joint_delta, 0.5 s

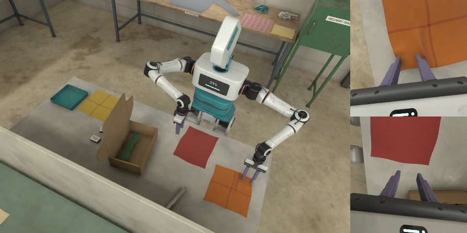R joints 108 24 -101 100 -75 84 -20, 432 -69 158, 0 0 -100, 100 7 0, 48. L joints 82 83 -99 109 -107 60 35, 448 437 17, 29 2 -96, 7 -100 0, 44. Torso joints 355. Base. Camera 1275 281 1327, -59 -28 -75, -49 87 7

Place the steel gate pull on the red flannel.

L535502544515530562490516 B500500500
